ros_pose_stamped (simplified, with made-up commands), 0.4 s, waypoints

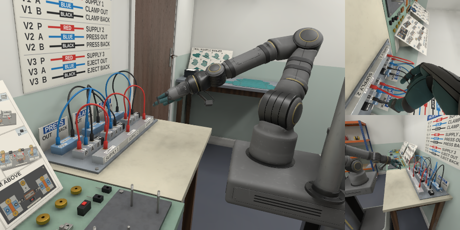R 444 -23 158, 74 -25 -62, 40 91 11, 26, tips 12 13 104, 12 66 105, 5 37 62. Base. Camera 173 791 402, 25 -92 -31, -96 -29 7
pose: {position: {x: 0.4444, y: -0.0230, z: 0.1581}, orientation: {x: 0.207, y: 0.876, z: -0.042, w: 0.433}}
gripper: {position: 0.0257}
thumb: {thumb_x: 0.0124, thumb_y: 0.0129, thumb_z: 0.1043}
index: {index_x: 0.0124, index_y: 0.0657, index_z: 0.1051}
middle: {middle_x: 0.0054, middle_y: 0.0368, middle_z: 0.0622}
base: {forward: 0.0000, left: 0.0000, turn_left: 0.000}

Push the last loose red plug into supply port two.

finished: true
